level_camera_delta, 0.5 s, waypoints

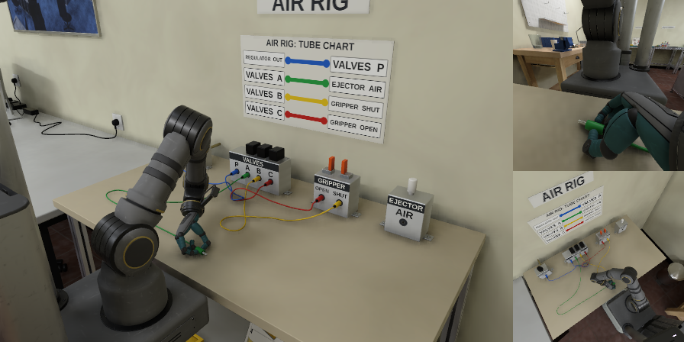R -165 602 859, 48 73 -49, -71 0 -70, 7, tips 14 21 90, 16 45 92, 5 37 62. Base. Camera 602, -1 40 92, 100 3 0

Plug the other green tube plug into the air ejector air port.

R500500500500500500493t503525488i506479483m500500496 B500500500
